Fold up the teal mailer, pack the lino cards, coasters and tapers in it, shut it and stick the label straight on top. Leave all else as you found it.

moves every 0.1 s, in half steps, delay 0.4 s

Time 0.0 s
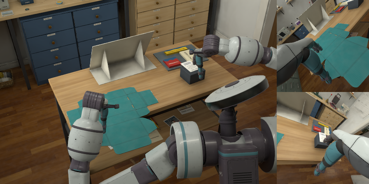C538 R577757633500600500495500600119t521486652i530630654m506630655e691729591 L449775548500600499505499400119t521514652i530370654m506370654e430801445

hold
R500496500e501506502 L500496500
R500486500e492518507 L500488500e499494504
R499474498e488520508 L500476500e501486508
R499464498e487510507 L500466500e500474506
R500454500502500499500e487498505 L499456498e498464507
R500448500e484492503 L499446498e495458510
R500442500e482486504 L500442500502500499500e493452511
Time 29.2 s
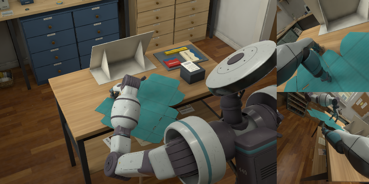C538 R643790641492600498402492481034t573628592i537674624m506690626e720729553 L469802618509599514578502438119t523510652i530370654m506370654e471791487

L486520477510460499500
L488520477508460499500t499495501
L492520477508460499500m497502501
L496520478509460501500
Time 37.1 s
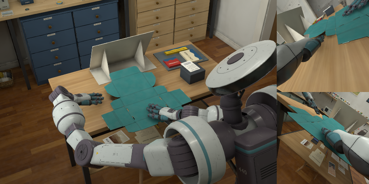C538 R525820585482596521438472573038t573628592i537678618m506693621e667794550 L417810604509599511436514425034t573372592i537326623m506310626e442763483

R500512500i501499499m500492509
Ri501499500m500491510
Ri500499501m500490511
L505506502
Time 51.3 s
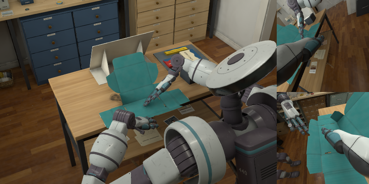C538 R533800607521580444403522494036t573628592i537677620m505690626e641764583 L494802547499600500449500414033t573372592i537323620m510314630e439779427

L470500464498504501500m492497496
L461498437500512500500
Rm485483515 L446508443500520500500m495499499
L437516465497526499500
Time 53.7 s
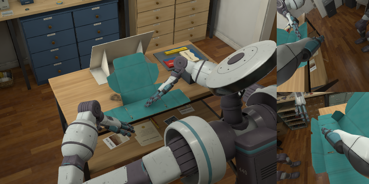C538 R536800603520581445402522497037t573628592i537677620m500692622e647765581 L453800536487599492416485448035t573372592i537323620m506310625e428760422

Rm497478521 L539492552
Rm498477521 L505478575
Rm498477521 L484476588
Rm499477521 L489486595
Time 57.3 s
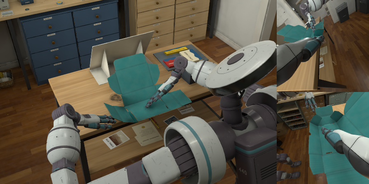C538 R536800603520581444403522497035t573628592i537677620m506689626e647766581 L438795547504600504423506436035t573372592i538323619m506312627e429763425

Rm490486513 L537486515m500497497
L467520480
L421542456503500497500
L411550453m501499499e493486437
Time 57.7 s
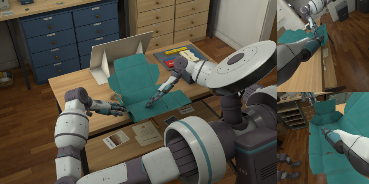C538 R536800603520581444403522497035t573628592i537677620m506689626e647766581 L453782554499600499423499436035t573372592i538323619m506312627e428762436

L418544461499500498500e493484456
L427532473493500498500m501500501e494486477
L443494482482496498500m500501501
L459450491471492497500
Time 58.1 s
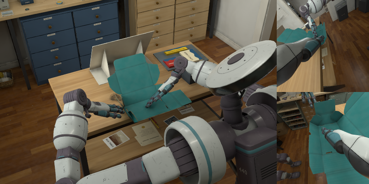C538 R536800603520581444403522497035t573628592i537677620m506689626e647766581 L442788547500600500423500436036t573372592i538323619m506310625e427761427

L476444498476494498500
L491474503
hold
L499502503498500501500
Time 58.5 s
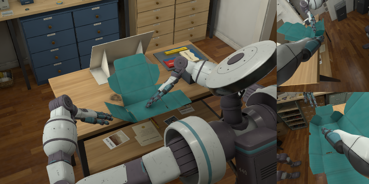C538 R536800603520581444403522497035t573628592i537677620m506689626e647766581 L429786542503599489425495434036t573372592i538323619m506310626e425756428

Rm490486513
R497516497 L511492513491498499500
R490506501 L529480528482494496500
R482498504 L540472541475492494500
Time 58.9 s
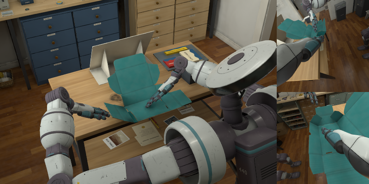C538 R536800603520581444402522497035t573628592i537677620m506689626e647766581 L428783542503599484425492434036t573372592i538323619m506310625e424755431

R480492505m492489510 L542470542472490493500
R479488505 L544468540472490493500
R481486507m494492507 L543470538474492492500e501472570
R502488516506492494500m495497503 L546482539476492493500e499466558
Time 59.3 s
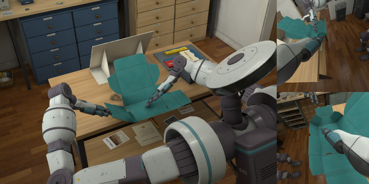C538 R534798603522580444403524496033t573628592i537677620m504684632e644764582 L434779545506596473427486433036t573372592i538323619m506310625e425755441

R533494533515484501500m496500500 L546496539481492494500e500468547
R554496540522478507500m503507494 L553512541487494494500e505486543
R560496543523476511500m507510491 L554516540490494495500e513502542
R562498544524478513500m508509492 L554520540490494495500e520514546
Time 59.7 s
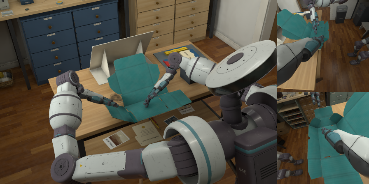C538 R531794606527579445404528493028t573628592i537677620m499675640e638761584 L443772553514589456431477432036t573372592i538323619m506310625e425750456

R563498546524478513500m505507492 L553520541492494494500
R572502549525480510500m502505494 L553524541492494494500
R581502554527484510500e568480493 L553524541490496495500
R586500559527486510500e569476492 L553522541490496495500
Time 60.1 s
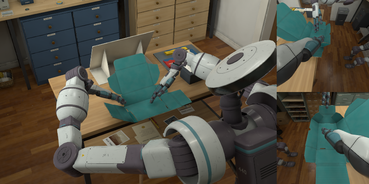C538 R544794616527589463404522482033t572628592i537677620m504685632e647758585 L455775562519583448433472431036t573372592i538323619m506310625e428749466

R586500559527486510500 L554524538492496496500
R586502557527486510500 L552528535495496498500
R584502557527486510500 L551534531
R561500570519488506500 L551536531
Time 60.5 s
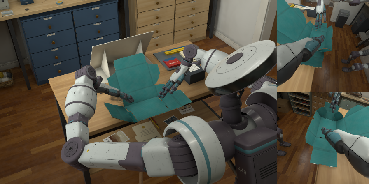C538 R560794628524596485406519473035t573628592i537677620m506690626e661754584 L466779570524578443434470431036t573372592i538323619m506310625e433753476

R525500584510494503500 L553536530
R494504598504498501500 L551538531
R481504602e420478539 L549540530e523514524
R466506597e406474540 L533536520
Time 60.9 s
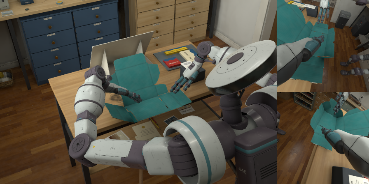C538 R576794643517598504407517467035t573628592i537677620m506690626e672751580 L477785577526577441435469431036t573372592i538323619m506310625e439757484

R454506586e394474537 L510532505
R441512561e397482528 L494530496
R430516537e413488518 L490530495502500499500
R424524506e437502507 L490530495m499501501
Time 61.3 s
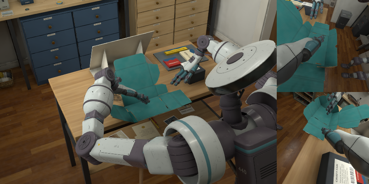C538 R573795664516599505407517466035t573628592i537677620m506690626e656747588 L487793584526576441435469431036t573372592i538323619m506310625e444760489

R420528477e459516498 L492534494m496502503
R440520474 L494530496m495504505
R470510487 Lm489505506
Lm487505507
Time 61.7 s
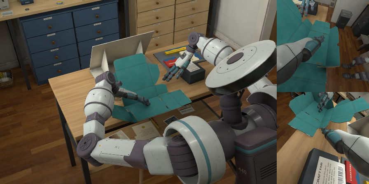C538 R560798672517599505407517466035t573628592i537677620m506690626e637745592 L485798583527578443435471430037t573372592i538323619m513308622e444762487

Lm485506508
R501502502 Lm484507508
R507500478 Lm483507509
R520496448 Lm483509510
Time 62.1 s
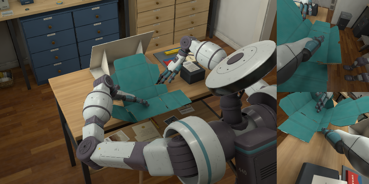C538 R552801668517598506408518466035t573628592i537677620m506690626e634747591 L485801583529579446434475429037t573372592i538323619m516307620e444764485

R528494429 Lm482509510
R528492424 Lm481508509
R520488423e573512479 Lm484510510
R509480425e564504482 Lm483510510
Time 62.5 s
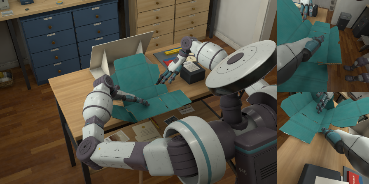C538 R554800663517598506408518467035t573628592i537677620m506690626e641750589 L485801583529579446433476429037t573372592i538323619m514307622e444764485

R489478432i502500500 Lm482510510
R466486440 Lm481511511
R442498457i502500499 Lm481512511
R428510477i500500499 Lm480512511
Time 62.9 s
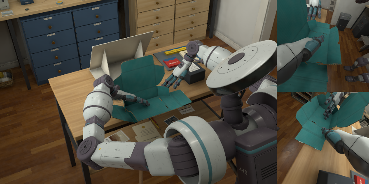C538 R559797646517598507407518467035t573628592i536677621m506690626e657753585 L485800583529579447433477429036t573372592i538323619m511308623e444764485

R433518496m501503497 Lm481513511
R452520508m500502497 Lm480513511
R498506507 Lm480513512
R550482497 Lm479514512
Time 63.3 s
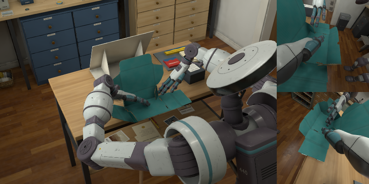C538 R550795636517598507407518467034t573628592i538676620m506689627e654755585 L485800583529580447433477430036t573372592i538323619m509309624e444764485

R584472504 Lm479514513
R591478519m500500501e571480490 Lm479515513
R591494517498500501500m500499501e571482486 Lm480515513
R591510500
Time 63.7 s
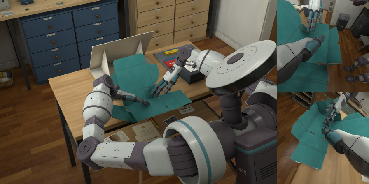C538 R548796636517598506408518467036t573628592i538677619m507690624e653755585 L485800583529580447432478430036t573372592i538323619m509309624e444764485

R592512485m500499501
R591502474
R581500459 Lm480515513
R567506443
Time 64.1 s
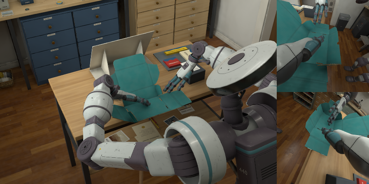C538 R568793638516599506407517466035t573628592i538677619m507689626e670752581 L485800583529580447432478430036t573372592i538323619m507310625e444764485

R554512430 Lm480516513
R546514420e577476454
R533526414e569476456
R518540413
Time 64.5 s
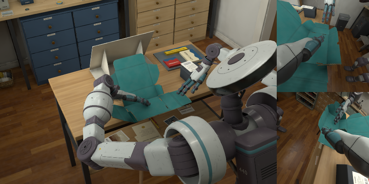C538 R586794629516598507407517467035t573628592i538677619m507690626e688750573 L485800583529580447432478430036t573372592i538323619m506310625e444764485

R480536426
R436516450 Lm481516513
R420496496
R434480547
